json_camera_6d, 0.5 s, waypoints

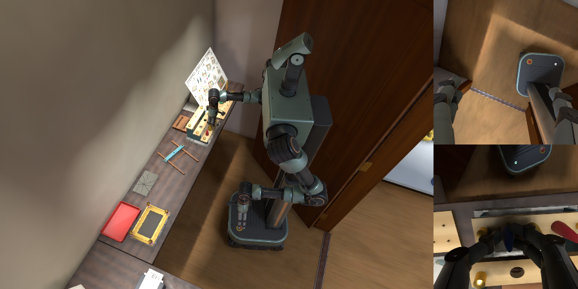R -25 -147 1866, -3 61 79, -41 72 -57, 10, tips 0 -13 144, 12 14 146, -12 14 145. L 131 374 1509, -2 66 75, 4 -75 66, 126, tips 0 75 145, 12 -74 147, -12 -74 147. Base. Camera 1513, 1 -59 -81
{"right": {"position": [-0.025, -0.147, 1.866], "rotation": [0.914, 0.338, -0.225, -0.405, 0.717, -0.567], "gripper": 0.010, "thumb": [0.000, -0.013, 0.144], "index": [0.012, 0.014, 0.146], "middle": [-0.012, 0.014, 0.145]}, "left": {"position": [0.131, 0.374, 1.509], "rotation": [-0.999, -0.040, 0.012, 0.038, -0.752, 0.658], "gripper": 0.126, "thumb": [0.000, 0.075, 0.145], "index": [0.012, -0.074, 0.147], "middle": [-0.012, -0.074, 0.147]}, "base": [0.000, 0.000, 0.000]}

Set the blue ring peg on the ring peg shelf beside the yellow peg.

{"right": {"position": [-0.025, -0.155, 1.856], "rotation": [0.913, 0.337, -0.230, -0.407, 0.717, -0.566], "gripper": 0.000, "thumb": [0.000, -0.007, 0.142], "index": [0.012, 0.007, 0.144], "middle": [-0.012, 0.009, 0.144]}, "left": {"position": [0.129, 0.373, 1.509], "rotation": [-0.999, -0.039, 0.014, 0.038, -0.752, 0.658], "gripper": 0.126, "thumb": [0.000, 0.075, 0.145], "index": [0.012, -0.074, 0.147], "middle": [-0.012, -0.074, 0.147]}, "base": [0.000, 0.000, 0.000]}
